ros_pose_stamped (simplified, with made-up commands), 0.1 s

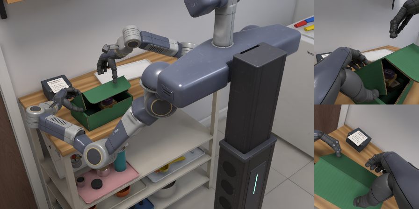R 515 160 208, 1 17 -99, 99 12 3, 79, tips 15 0 125, 21 94 126, 4 94 125, -12 94 121, -28 94 108. L 547 291 118, -3 -80 -61, -83 36 -43, 65, tips 16 -7 124, 21 -86 125, 4 -88 125, -12 -88 121, -27 -88 109. Base. Camera -670 792 994, 65 -49 -58, -61 -79 -2
right_pose: {position: {x: 0.5151, y: 0.1600, z: 0.2083}, orientation: {x: -0.659, y: -0.748, z: -0.065, w: 0.053}}
right_gripper: {position: 0.0788}
right_thumb: {thumb_x: 0.0145, thumb_y: -0.0001, thumb_z: 0.1249}
right_index: {index_x: 0.0213, index_y: 0.0937, index_z: 0.1255}
right_middle: {middle_x: 0.0042, middle_y: 0.0938, middle_z: 0.1253}
right_ring: {ring_x: -0.0124, ring_y: 0.0943, ring_z: 0.1214}
right_little: {little_x: -0.0276, little_y: 0.0937, little_z: 0.1076}
left_pose: {position: {x: 0.5466, y: 0.2907, z: 0.1175}, orientation: {x: 0.412, y: -0.795, z: 0.385, w: 0.222}}
left_gripper: {position: 0.0649}
left_thumb: {thumb_x: 0.0157, thumb_y: -0.0069, thumb_z: 0.1243}
left_index: {index_x: 0.0211, index_y: -0.0860, index_z: 0.1254}
left_middle: {middle_x: 0.0040, middle_y: -0.0876, middle_z: 0.1247}
left_ring: {ring_x: -0.0123, ring_y: -0.0882, ring_z: 0.1215}
left_little: {little_x: -0.0272, little_y: -0.0880, little_z: 0.1092}
base: {forward: 0.0000, left: 0.0000, turn_left: 0.000}

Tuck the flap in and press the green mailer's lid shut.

right_pose: {position: {x: 0.5095, y: 0.1797, z: 0.1926}, orientation: {x: -0.689, y: -0.724, z: -0.004, w: 0.022}}
right_thumb: {thumb_x: 0.0146, thumb_y: 0.0000, thumb_z: 0.1249}
right_index: {index_x: 0.0213, index_y: 0.0939, index_z: 0.1255}
right_middle: {middle_x: 0.0043, middle_y: 0.0940, middle_z: 0.1253}
right_ring: {ring_x: -0.0124, ring_y: 0.0948, ring_z: 0.1214}
right_little: {little_x: -0.0279, little_y: 0.0954, little_z: 0.1074}
left_pose: {position: {x: 0.5462, y: 0.2912, z: 0.1169}, orientation: {x: 0.414, y: -0.795, z: 0.384, w: 0.222}}
left_gripper: {position: 0.0619}
left_thumb: {thumb_x: 0.0151, thumb_y: -0.0071, thumb_z: 0.1243}
left_index: {index_x: 0.0210, index_y: -0.0857, index_z: 0.1255}
left_middle: {middle_x: 0.0039, middle_y: -0.0836, middle_z: 0.1248}
left_ring: {ring_x: -0.0134, ring_y: -0.0847, ring_z: 0.1215}
left_little: {little_x: -0.0269, little_y: -0.0876, little_z: 0.1093}
base: {forward: -0.0001, left: -0.0001, turn_left: 0.000}
